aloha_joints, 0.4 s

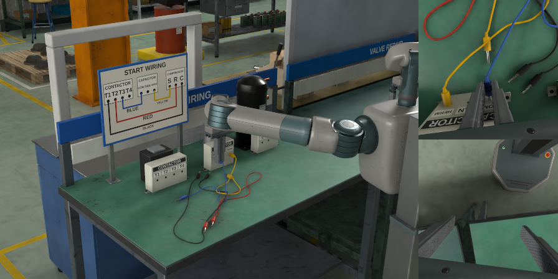R joints 98 59 -58 141 -56 109 -90, 342 -279 256, 0 0 -100, 0 100 0, 128. L joints 102 55 -112 87 98 -78 46, 645 435 59, 0 0 -100, -27 96 0, 14. Torso joints 680. Base. Camera -1346 1408 1066, 84 -39 -38, -42 -91 0
[1.787, 0.952, -1.958, 1.512, 1.705, -1.368, 0.799, 0.11, 1.707, 1.023, -1.011, 2.467, -0.972, 1.910, -1.570, 1.00, 0.680, 0.000, 0.000, 0.000]

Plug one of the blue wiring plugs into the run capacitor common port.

[1.779, 0.938, -1.951, 1.480, 1.681, -1.345, 0.786, 0.00, 1.704, 1.021, -1.013, 2.462, -0.977, 1.912, -1.574, 1.00, 0.680, 0.000, 0.000, 0.000]
